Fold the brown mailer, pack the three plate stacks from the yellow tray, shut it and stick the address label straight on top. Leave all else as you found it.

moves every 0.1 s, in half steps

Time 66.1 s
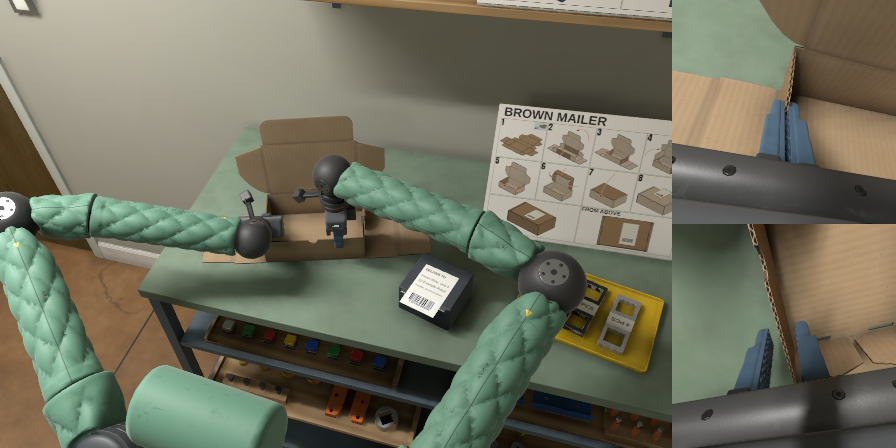C547 R479774497500600502500498600024e578722418 L432779524500554584600500500002e312713464

R528430511500514500500
R546442520500526500500
R559472526498534499500
R565492531498540499495
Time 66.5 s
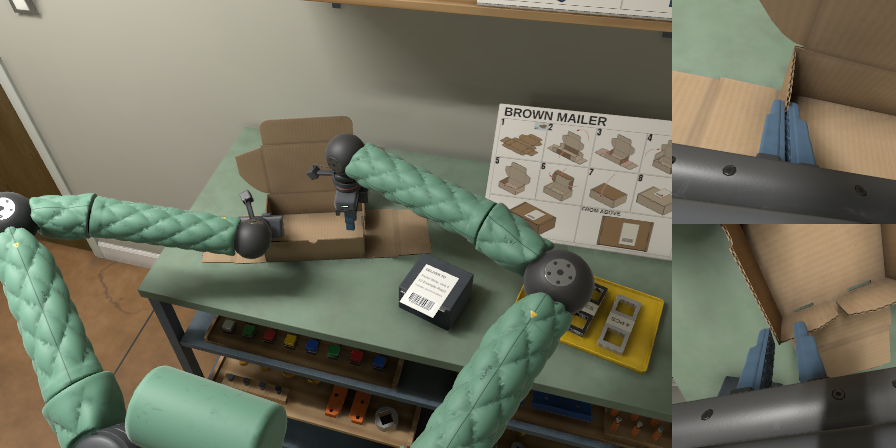C547 R487764501500600501516499599021e580718415 L432779524500554584600500500002e312713464

R565500531500540500500e511504492
R566498529500540500497e511502492
R566496529500540500500e510504494
R569498533500540500497e508508497
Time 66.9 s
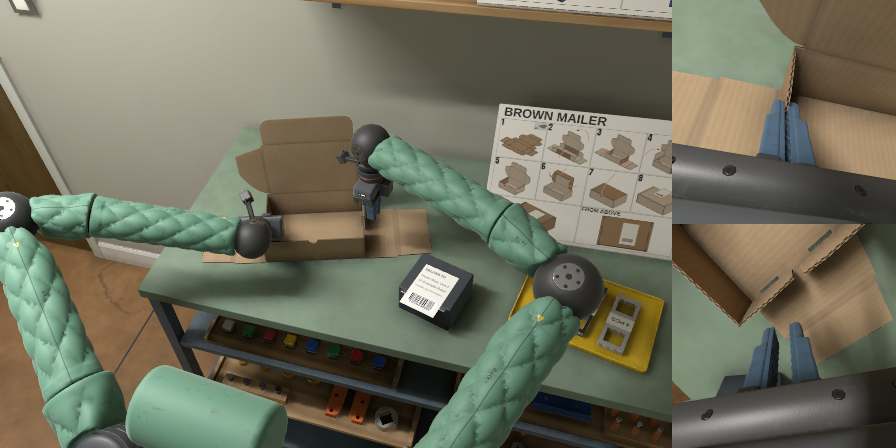C547 R502765509500600500546500589010e583717412 L432779524500554584600500500002e312713464

R567504532500538500500e508512497
R571510532501540498500e506514501
R575520534502540496500e505516503
R578526535503540495500e505518504
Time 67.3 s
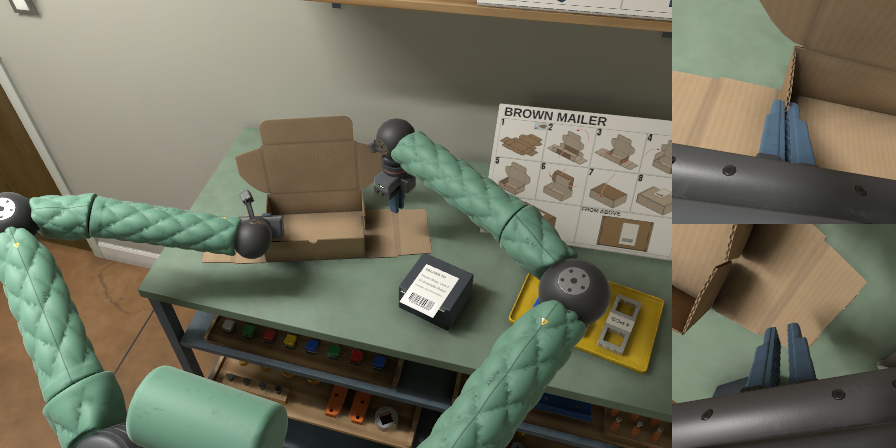C547 R515767515501600500567499574010e585719410 L432779524500554584600500500002e312713464

R579530538503540495500e503520508
R581532539503540495491e501522512
R579534538503538495500e498522514
R571532532502534496500e497524516
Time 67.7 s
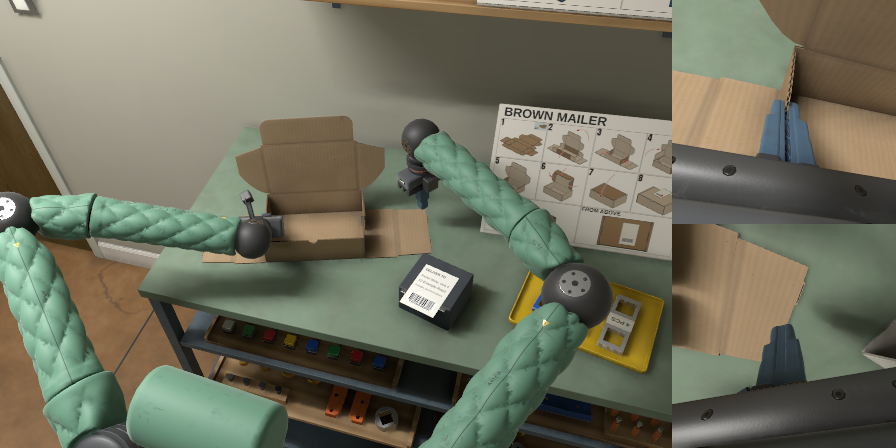C547 R534775524505600500587495550000e587721410 L432779524500554584600500500002e312713464

R562526527502530496500e494520517
R541516517502520496500
R519506507502510496500
hold
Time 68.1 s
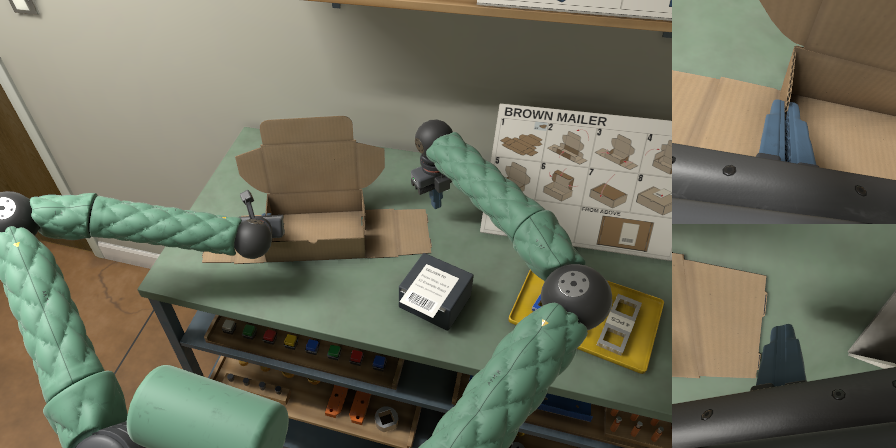C547 R541779527507600500592493539000e587723410 L432779524500555584600500500002e312713464

R499496497
hold
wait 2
R498498499
hold
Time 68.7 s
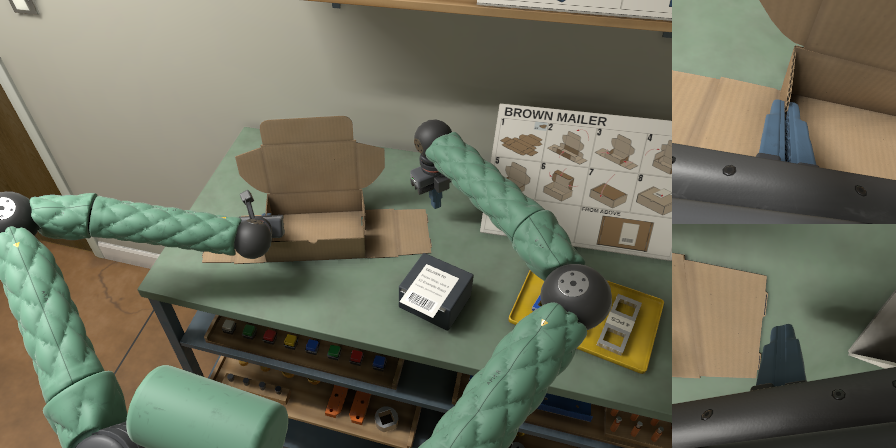C547 R541779527508600500592493539000e587723410 L432779524500555584600500500002e312713464

hold
hold
R500516496
R499534493499500502500
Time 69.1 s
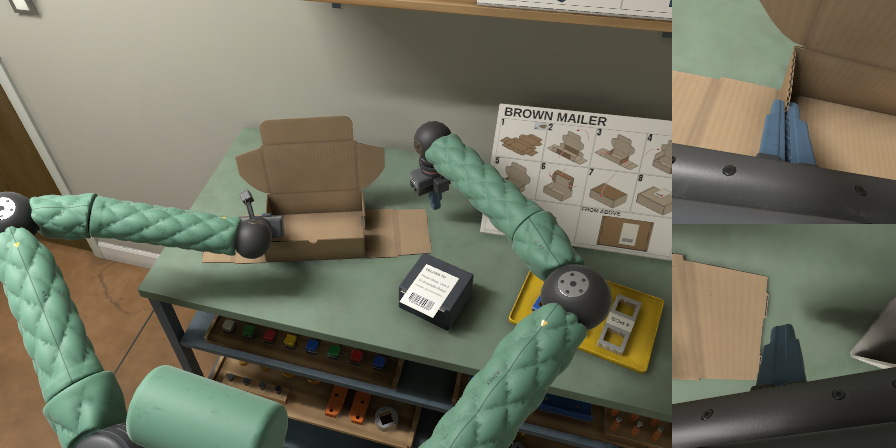C547 R540780527508600500592493539000e587724411 L432779524500555584600500500002e312713464

R497548492
R499548493502502501500e502526510
R499538493 L500510500
R498520495
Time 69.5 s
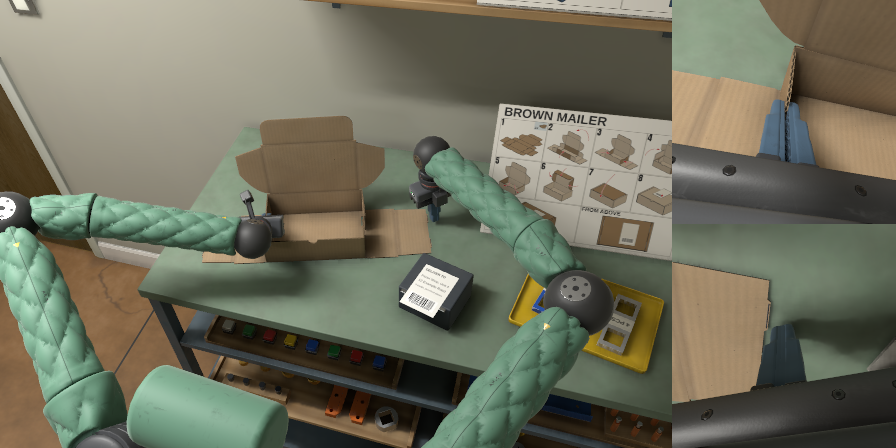C547 R540790526507600500592493538000e589727410 L432779524500555584600500500002e312713464

R499514497
R498512499
R495508497
R490500497
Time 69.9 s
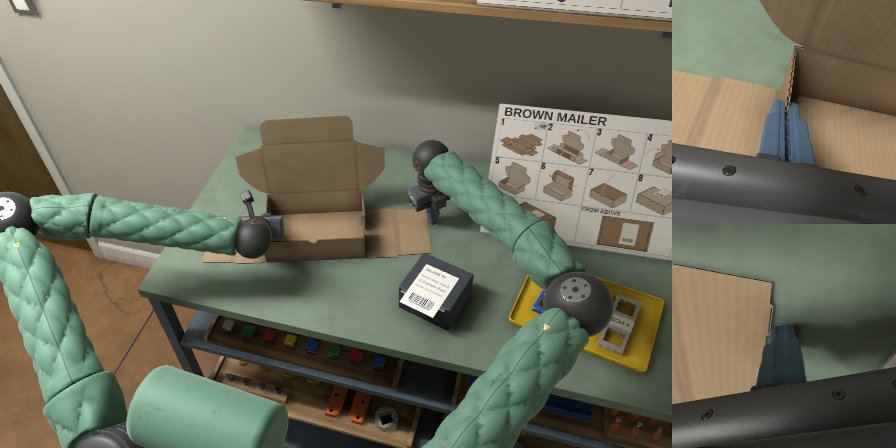C547 R539792526507600500592493538000e589729411 L432779524500555584600500500002e312713464

R487498498
R487498498
R489496499499500502500
R489492499
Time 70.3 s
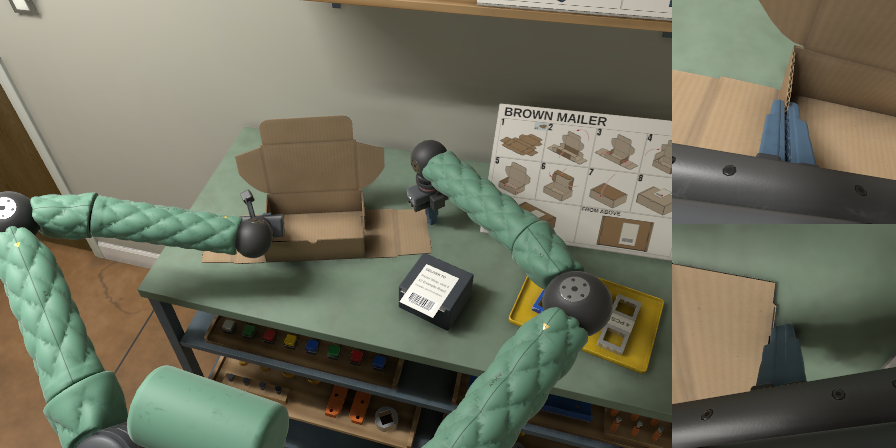C547 R539792526507600500593493537000e589729411 L432779524499555584600500501002e312713464

R492484498
R490476497
R487468498e486492511
R483462499
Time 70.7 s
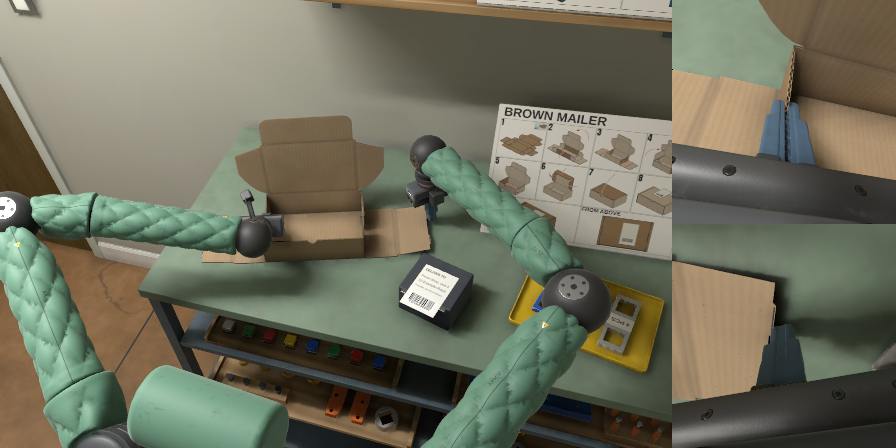C547 R538788526507600500593493537000e588727411 L432779524499555584600500501002e312713464

R477458498
R472458498
R470460499
R470468499
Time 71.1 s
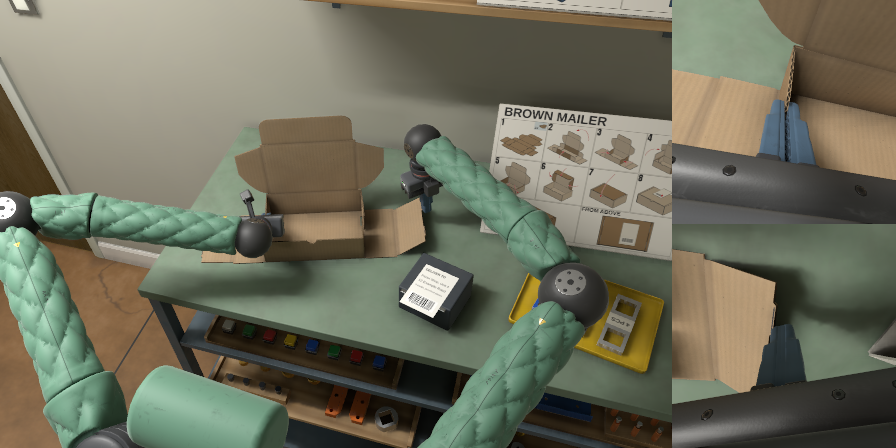C547 R534780526507600500593493537000e586723412 L432779524499555584600500501002e312713464

R489484499501502503500
R513504500500506504500e501510503
R529528499500510509500
R530542497501512512500
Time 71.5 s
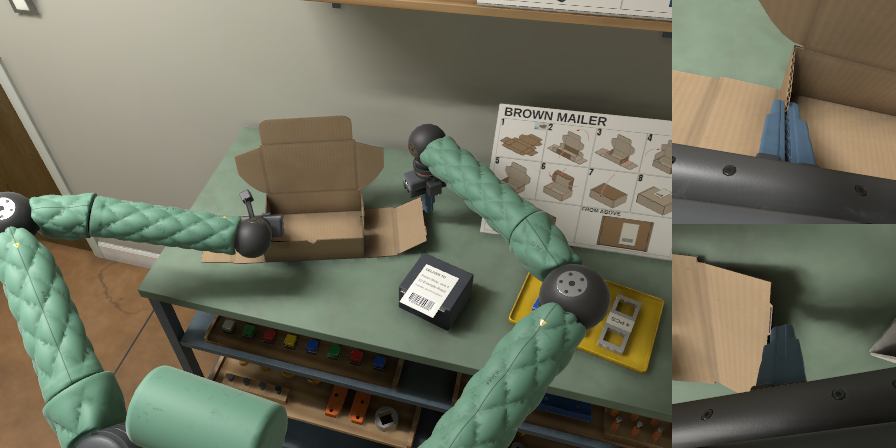C547 R537782526504600500594497533000e587724411 L432779524500555584600500500002e312713464

R526546497500510509500
R520536496501508507500
R510524498502508505500
R504518497500508504500
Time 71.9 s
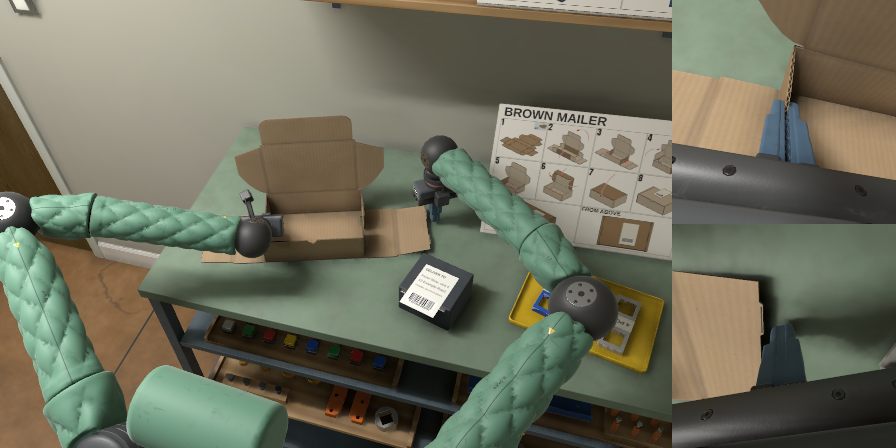C547 R540789526499600500596501527000e591730409 L432779524499555584600500501002e312713464

R499514497500506504500
R497510496499508506500e497512507
R491502496500510509500
R482492496498512513500
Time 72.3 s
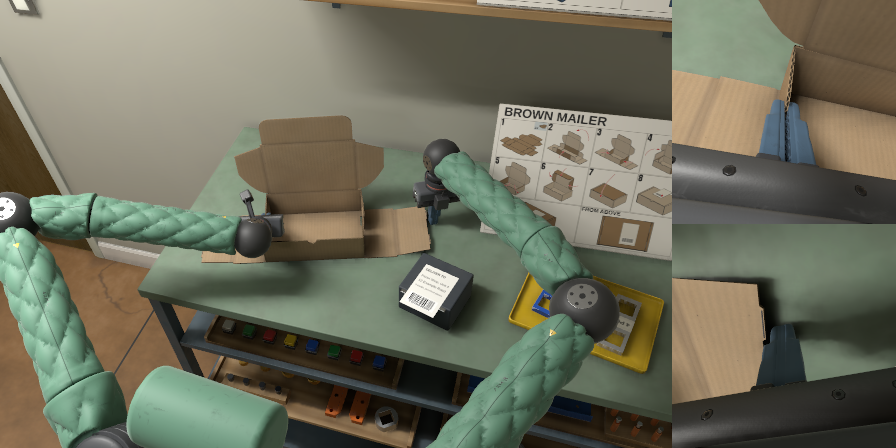C547 R539792525494600500598506521000e592731409 L432779524499555584600500501002e312713464

R476474495499518517500
R470454497497524521500
R456442495497524525500
R442442497496520527500e489502513
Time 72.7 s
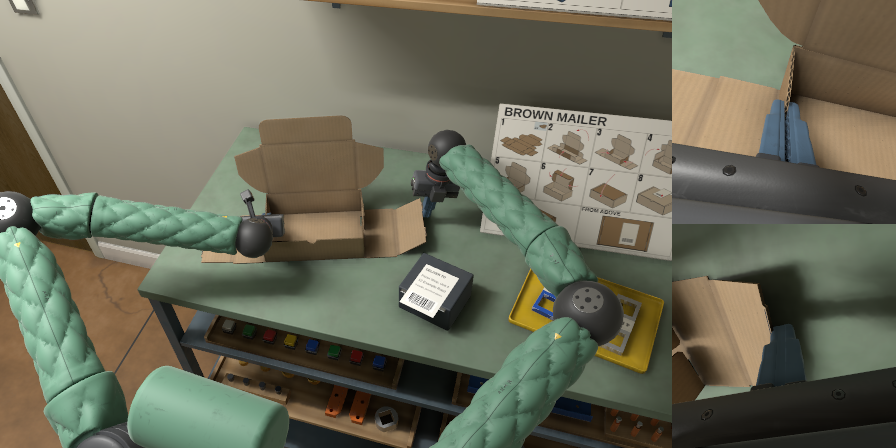C547 R533782525479598500598521504000e593731408 L432779524499555583600500502002e312713464

R424452497497512525500e484502519
R412462498499506520510e480506524
R419460497507504514507e486502515 L501510498
R424452497515506510529e490492506
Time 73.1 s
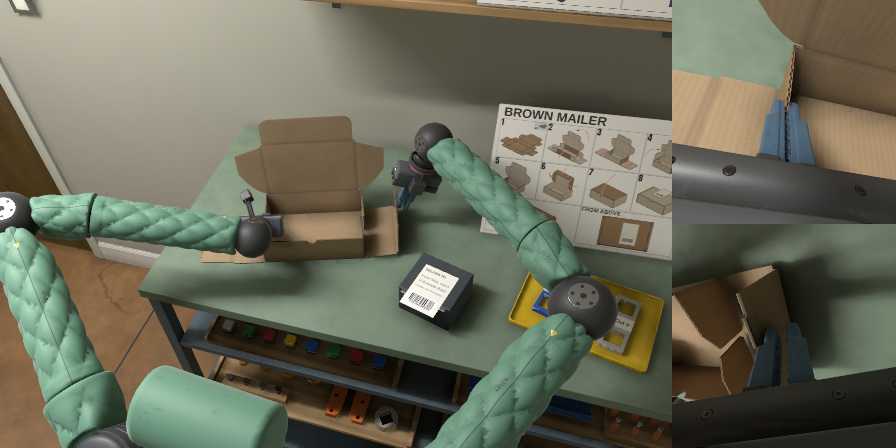C547 R517774525467594504594533500010e591730409 L432779524499555583600500501002e312713464

R429450495526508506500e498482495
R432460494532510502540e503484488
R434480495535512501530e506488487
R435498498535512501517e503494493
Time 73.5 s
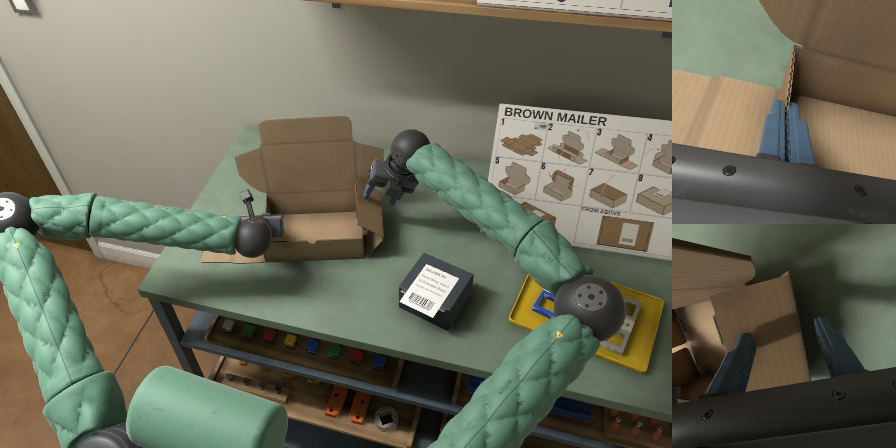C547 R502768525467590527594534500067e592725406 L432779524500555583600500500002e312713464

R443510499529510500500e497496501
R450512498521508497500
R470506499512504497500
hold
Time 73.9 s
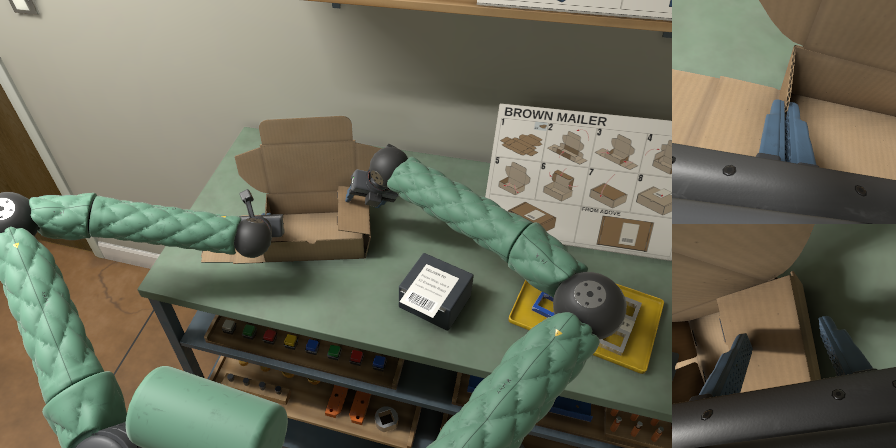C547 R494770525470586540595532500067e591722405 L432779524500555583600500500002e312713464

hold
hold
hold
hold
R497508496505502504497
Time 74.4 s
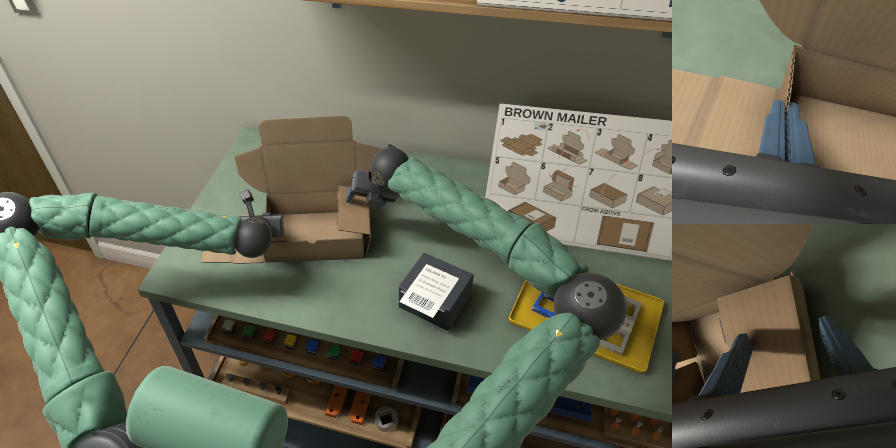C547 R494770525470586541594533500067e591723405 L432779524499555583600500501002e312713464

R493518497511504510492
R490530497518506513500
R490534497523508509483
R494532495523508498500e504502495
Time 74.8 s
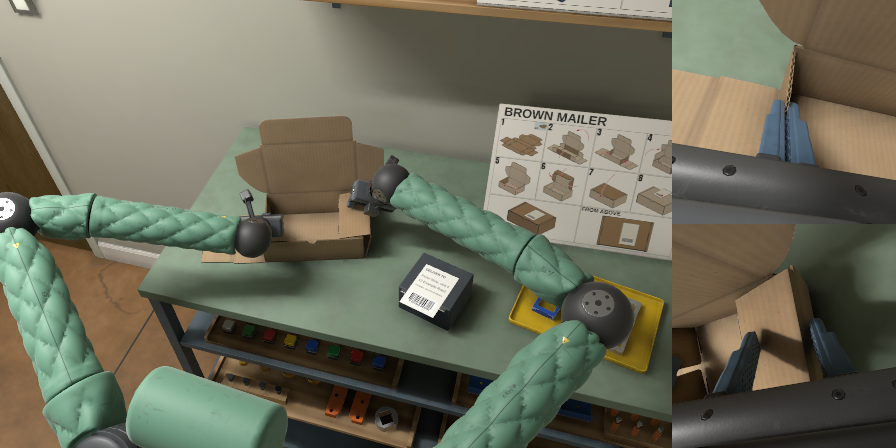C547 R492775525466579551592539500047e595727403 L432779524500555583600500500002e312713464

R494528495522508486488
R498524495518506476500
R504526497515504469490
R508528497516504468490
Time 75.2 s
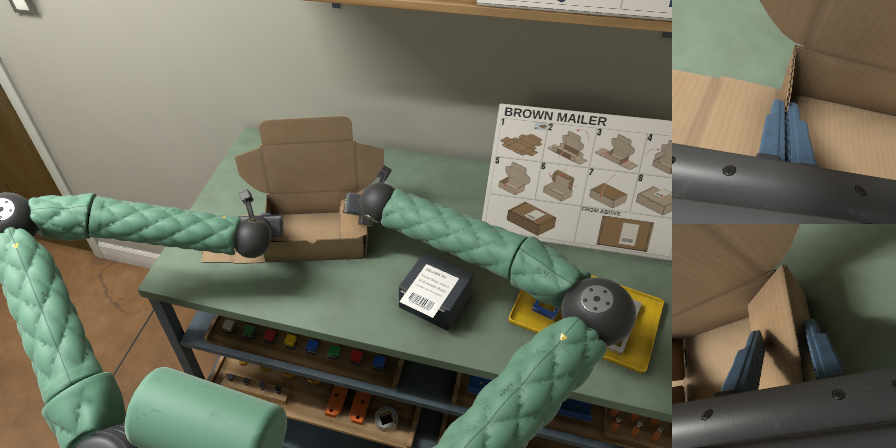C547 R491776525479573565596527501039e593721402 L432779524500555583600500500002e312713464

R512528497515504469490
R515528496508502473490e480484515
R517528497500500476490
R509510500498498481485
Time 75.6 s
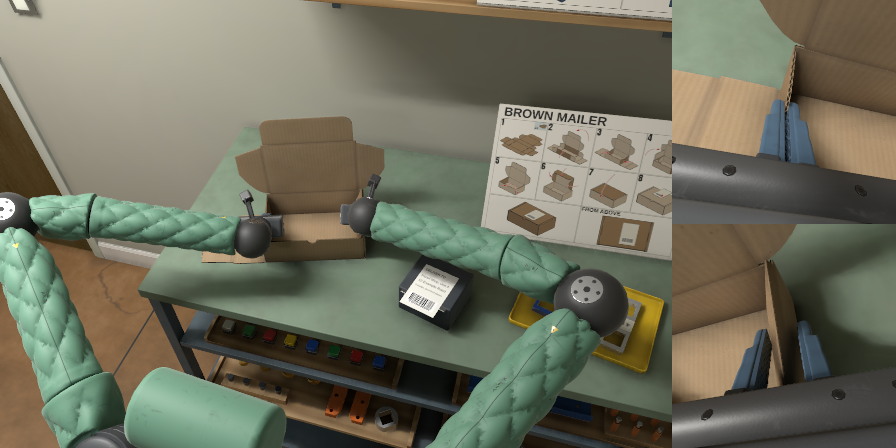C547 R493780524493570572600509500027e590717403 L432779524500555583600500500002e312713464

R507502499498500486482
R509500500498500490500
R511500501499502493500
hold
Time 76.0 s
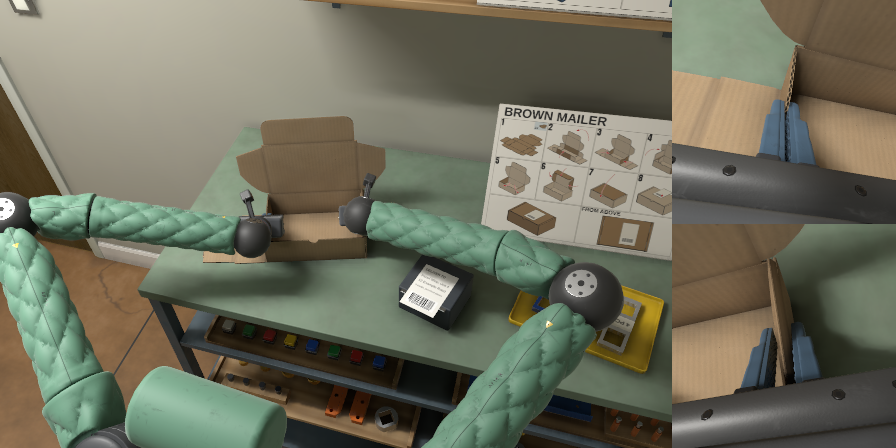C547 R493780524498570571600501501016e588714404 L432779524501555583600500499002e312713464

R509500500499502497500
R507506499
R507514499
R507520499
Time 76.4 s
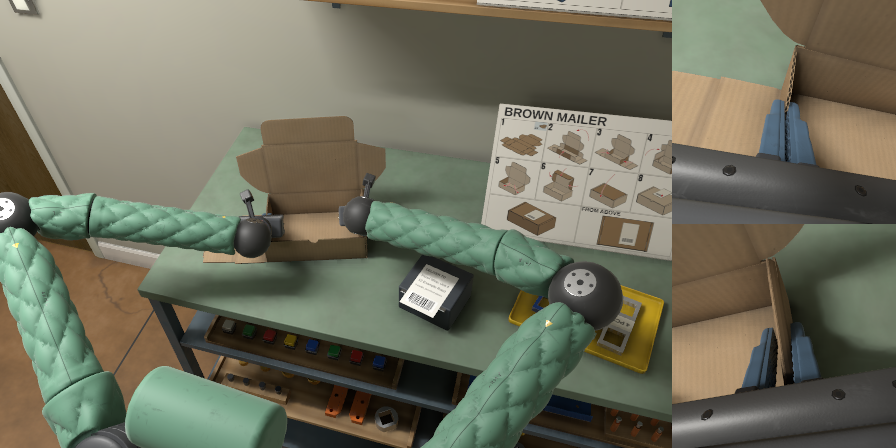C547 R494781525499570571600501501015e588715405 L432779524501555583600500499002e312713464

R505526498
R503532499
R503536499
R500538500
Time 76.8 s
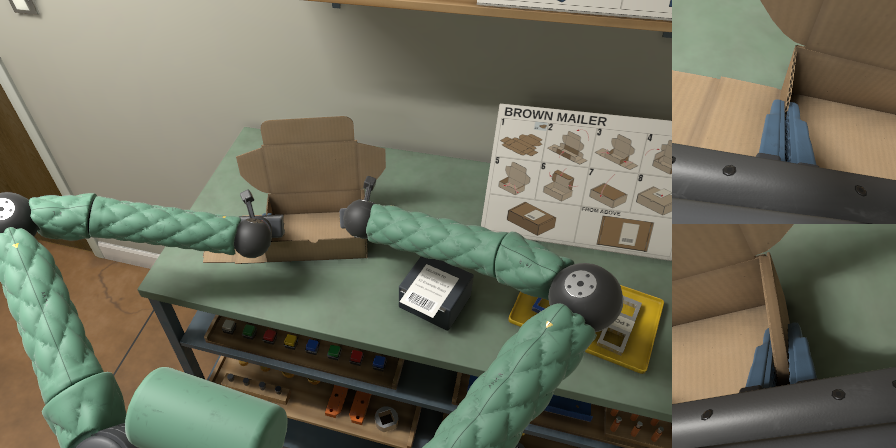C547 R494782524500570571600500500010e588716405 L432779524501555583600500499002e312713464

R502540501497500501497
R502536501500500500506e498520513
Re499518511
hold
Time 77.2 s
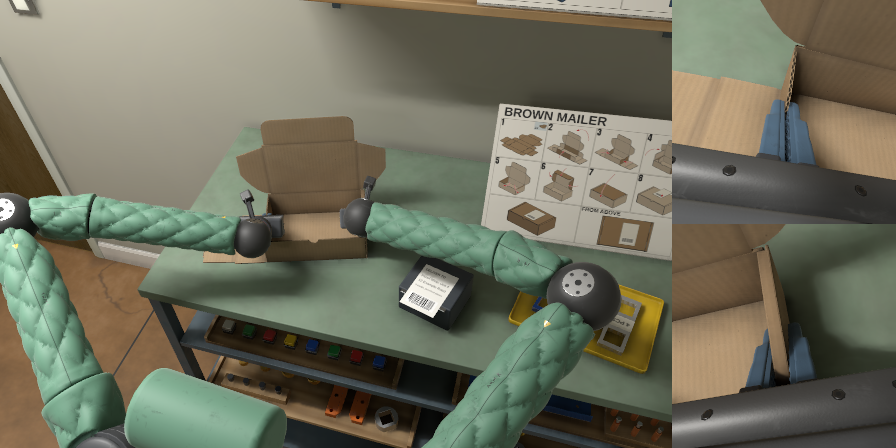C547 R494783524500572569600500500010e587715406 L432779524501555583600500499002e312713464

hold
hold
hold
hold
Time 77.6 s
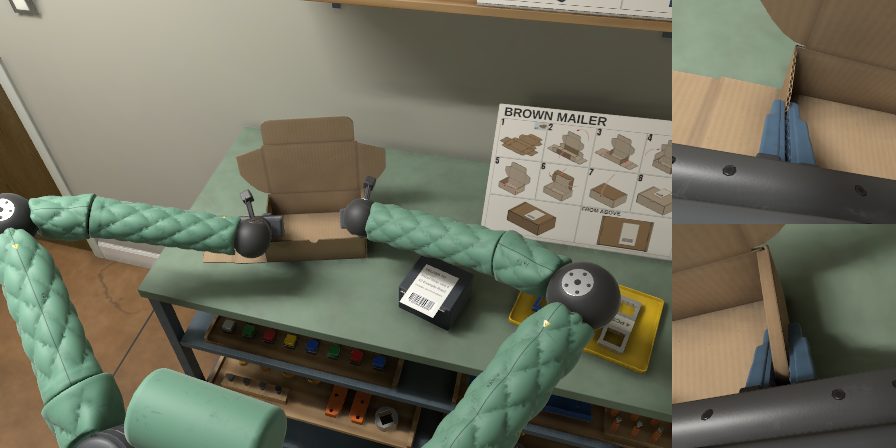C547 R494784524500572569600500500010e587715406 L432779524501555583600500499002e312713464

R500528504 L498508499491498500500
R500524504 L498506499487498500500
R500518504 L498506499482498500500
R501516503 L499506497479498501514
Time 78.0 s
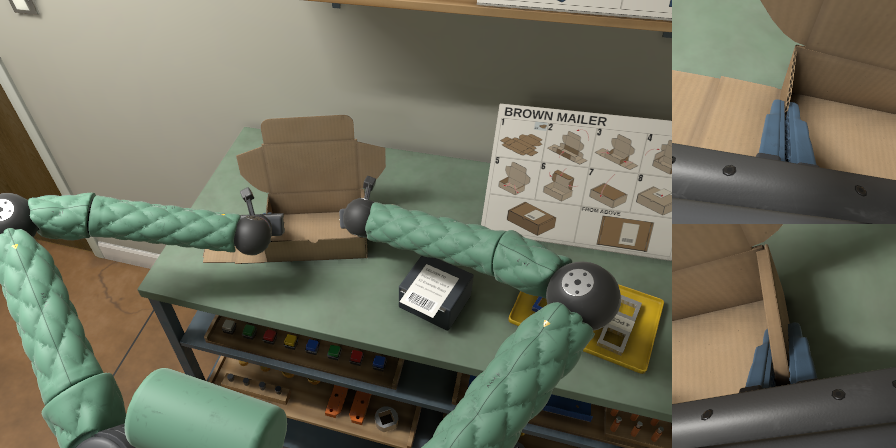C547 R494784524500572569600500500010e587715406 L432779524501558581600500499002e312713464

R501514503 L500506496
hold
L502498496
L502492496
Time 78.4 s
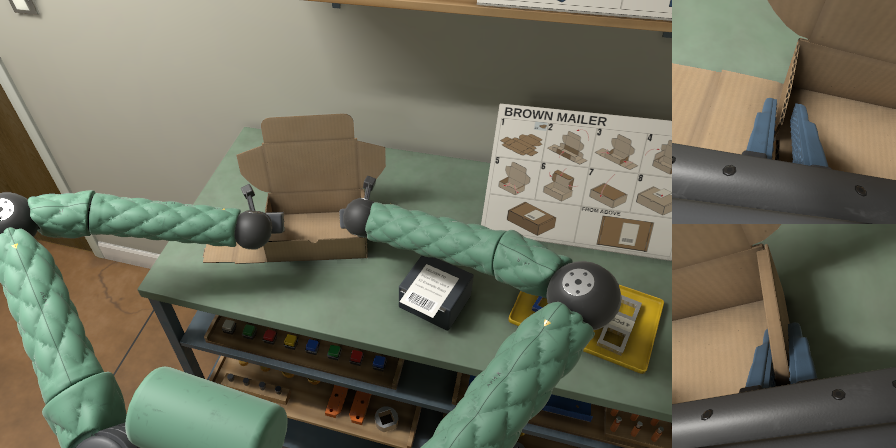C547 R494784524500572569600500500010e587715405 L432780524500563577600500500016e312713464

L503472493
L501448489498500499500e501478489
R501514503505500503500 L491428487493502501497e489472477
L477428487485504504500e476480471
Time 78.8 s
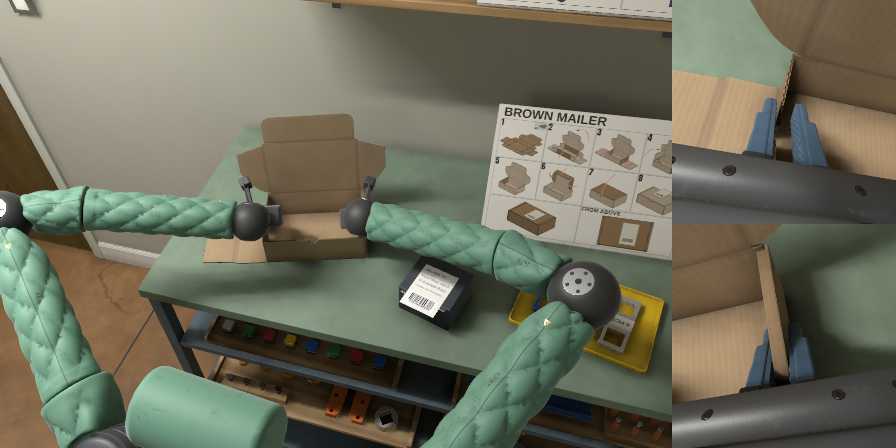C547 R494784524500572569600500500010e587715405 L432773523500564577600500500016e310709461

L459448489477508507500e463498471
L445476494470510508494e455512474
L437494497467512509500e456520477
L435500498464512510495e461524479
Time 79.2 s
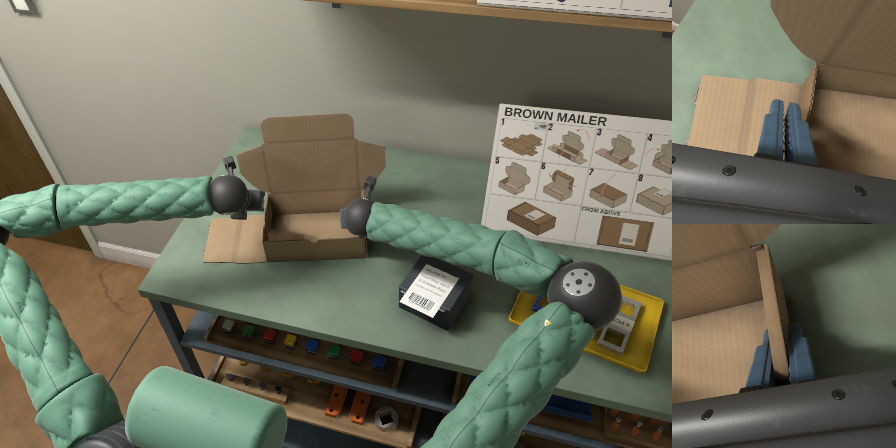C547 R494784524500573569600500500010e587715405 L421764522501579562600505492004e300710454

L437504497464512510500e468524484
L436508498464512510500e474524490
L435516502464512510500
L436526505464512510500
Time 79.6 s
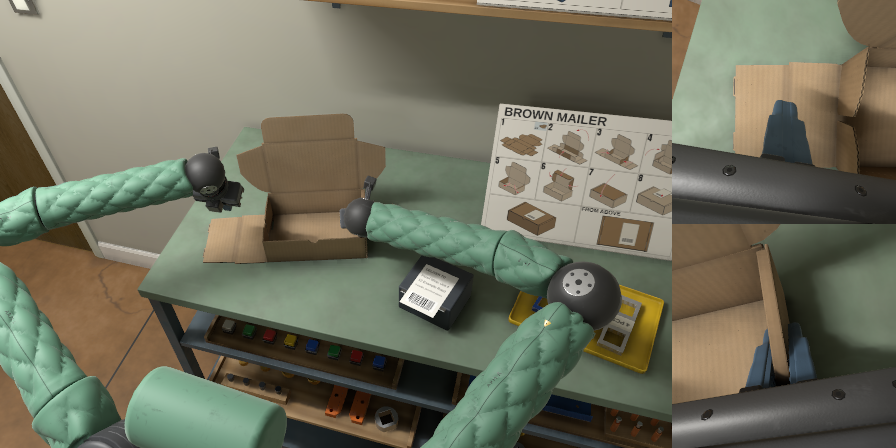C547 R494784524500573569600500500010e587715405 L408767522500592540598508481000e292715450

L435532507464512510500
L437532507467512509500e491524505
L437532507465512508500e493522505
L437530506467512509500e498520508
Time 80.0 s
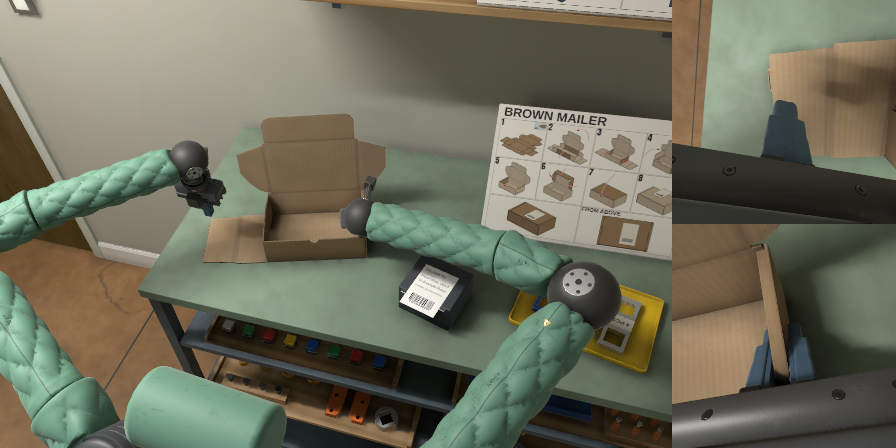C547 R494784524500573569600500500010e588715405 L394774524496599516595508470000e288721449

L446528505470512508500e502518510
L458522504477510507500e506512512
L478508500488504503500
L492500498
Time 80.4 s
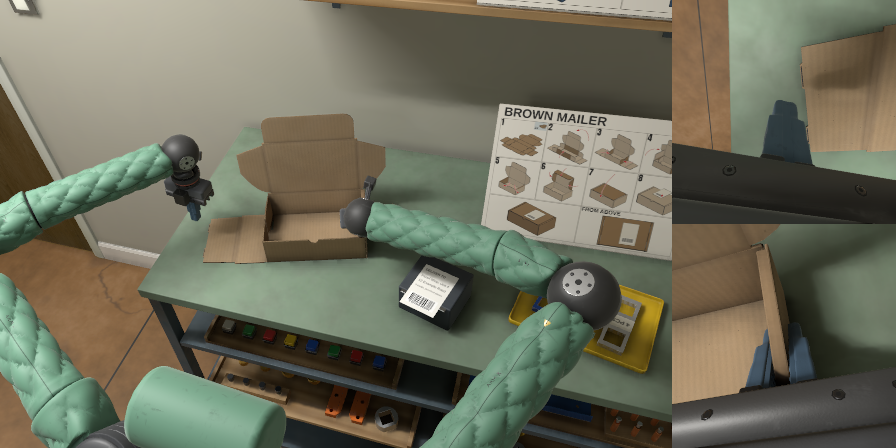C547 R494784524500573569600500500010e588715405 L385779525493600500593506463000e288723450

hold
hold
hold
hold
L504516500
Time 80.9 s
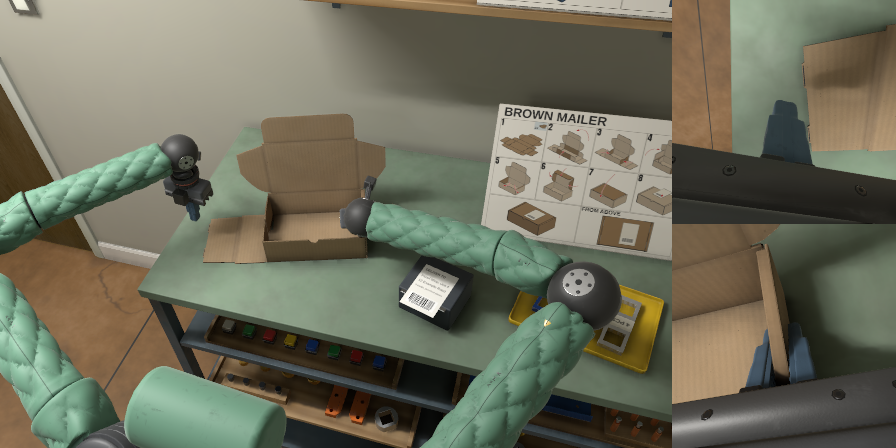C547 R494784524500573569600500500010e588715405 L385779525493600499593506463000e288724450

L506536501502500501500
L508550502
L508550502e510512516
L506538501e511506514
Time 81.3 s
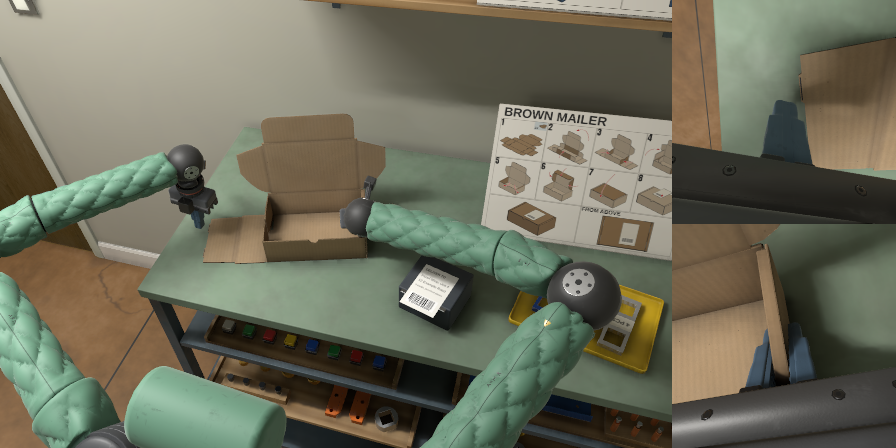C547 R494784524500573569600500500010e588715405 L386788526493600500593507463000e288726451

L505522498
L504512497
L504510497
L507506499
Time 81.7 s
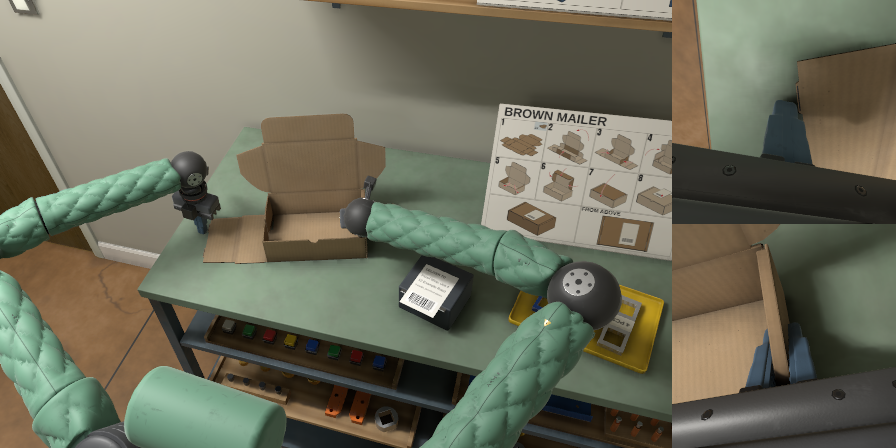C547 R494784524500573569600500500010e588715405 L387792526493600500593507463000e288727452

L512500499
L514500498
L516500499
L514498498
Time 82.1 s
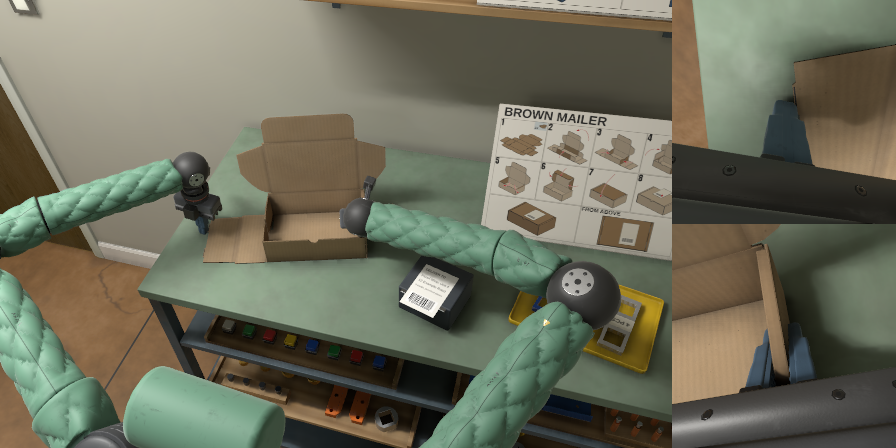C547 R494784524500573569600500500010e588715405 L387792526492600500593507464000e290727453

L512494499
R498514504 L512486499
L512476497
L515466496
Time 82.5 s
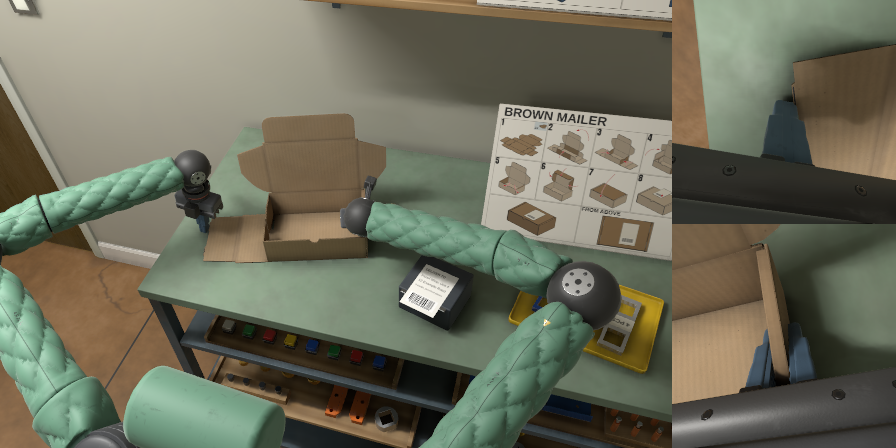C547 R495784524500573569600500500010e588715405 L388791526491600500593508464000e290726453

L520460496
L526458497e518482509
L529460496e522480510
L533462496e525478512
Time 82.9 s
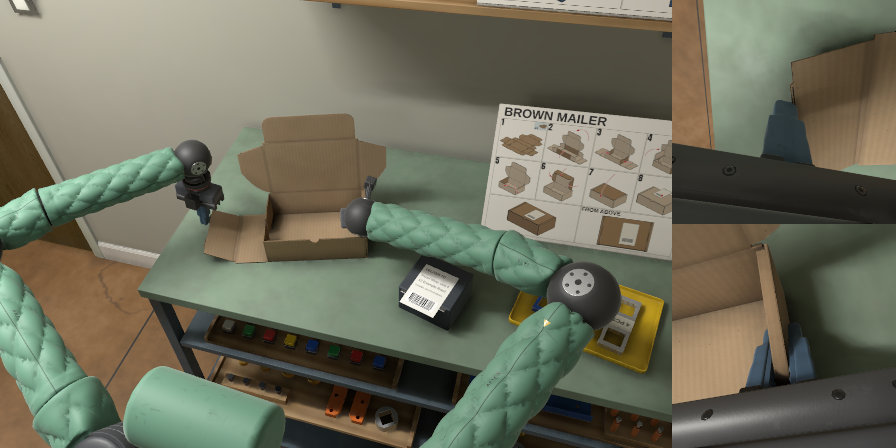C547 R495784524500573569600500500010e588715405 L391782526491600500593508464000e292722454

L531470495
L512486494500498496500
L487506496501494494500
L471530495500490491500
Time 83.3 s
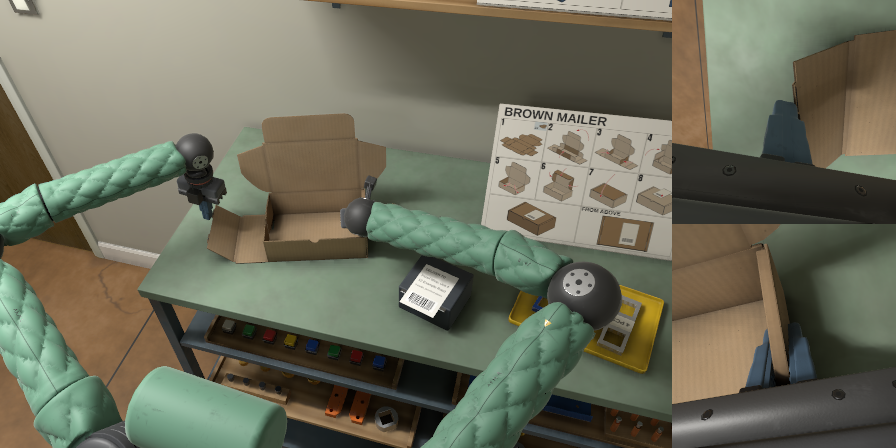C547 R495784524500573569600500500010e587715405 L392779526493600501594507466000e293721453

L469544494501488489500
L476546495500490491500
L482534496499492493500
L493524497501494494500e494512499
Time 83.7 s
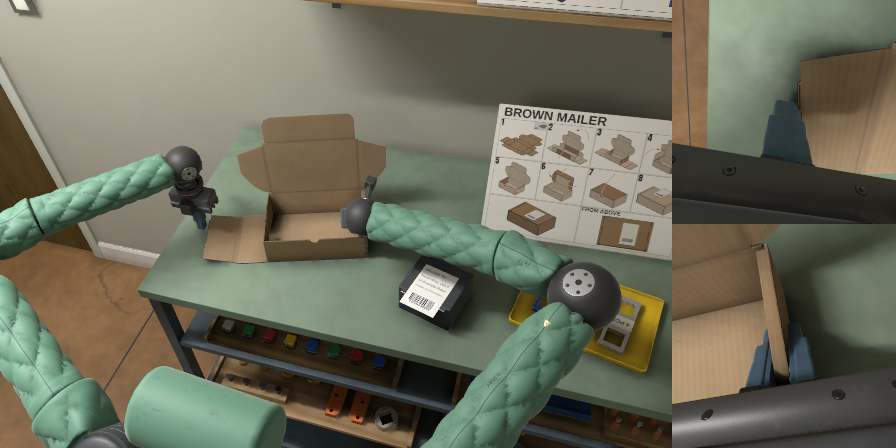C547 R495784524500573569600500500010e588715405 L387788526499600500596501473000e286728450

L497516496501492494500
L502512496500492496500
L504512497500492496500
L512504499500492491500
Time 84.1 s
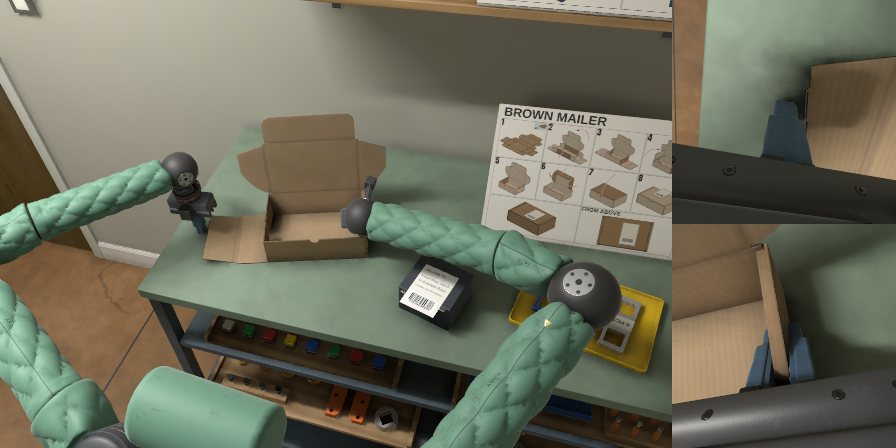C547 R495784524500573569600500500010e588715405 L387792525503600500598497478000e284730449

L521492499499488488500
L526472497499482484500
L531454495499476479500
L545442495497476474500
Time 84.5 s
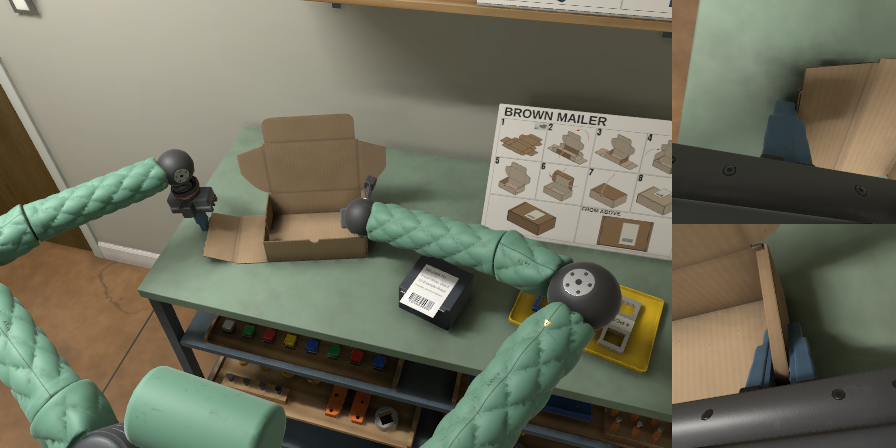C547 R495784524500573569600500500010e588715405 L390789525512599500599489488000e283731448

L560440495498478472500e510492507
L577450497499488475500e523484517
L582462499501496480510e532482526
L580460499507496486507e534478525
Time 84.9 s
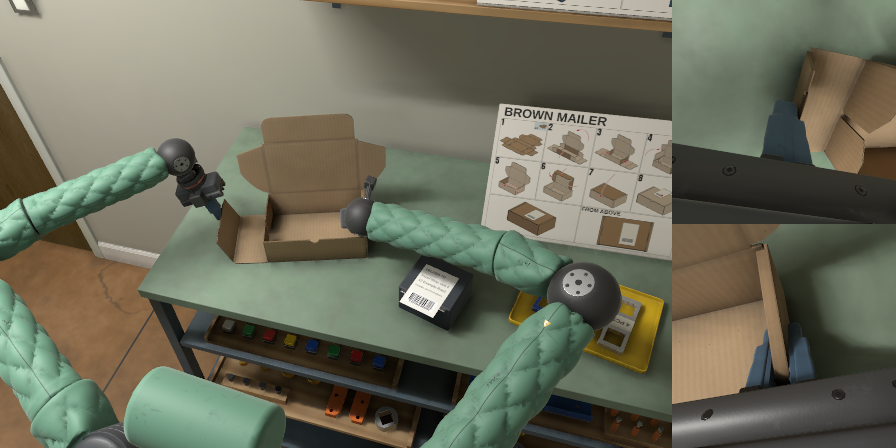C547 R495784524500573569600500500010e588715405 L404777525530595501595470501000e286728450

L576452499518494491529
L572450499527492495500
L570460498531490499540
L567482499533488500533e534466516
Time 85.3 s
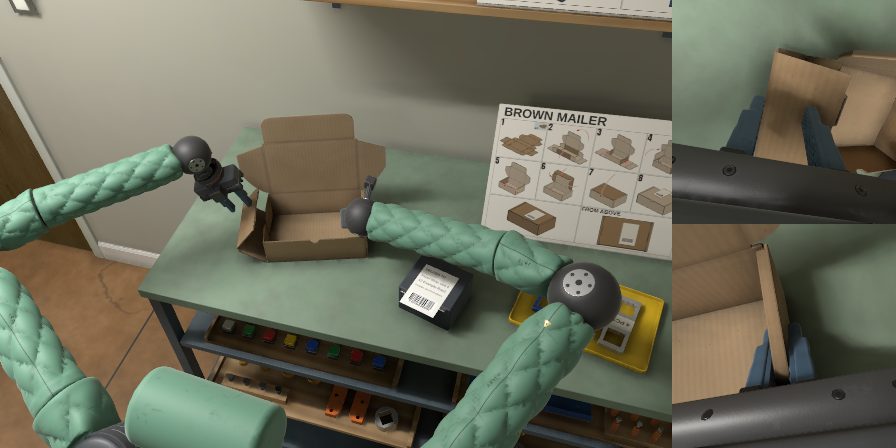C547 R494784524499573569600500501010e588715405 L419769525533593519594466501045e291722452

L565500498533488500522e538466518
L561510498530490503500e541470522
L552510498522494504500e544474523
L531506499512496503500
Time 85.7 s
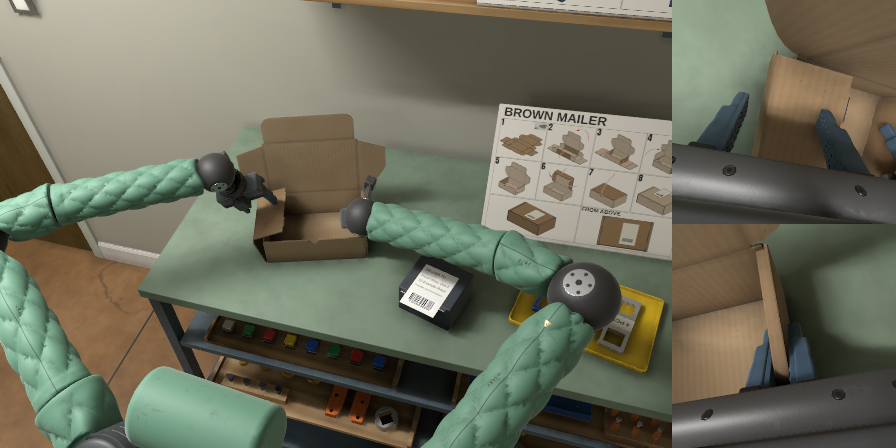C547 R494784524499573569600500501010e587715405 L431770525530587539595467501067e299715455

L512502499
hold
hold
L504508497507498495497
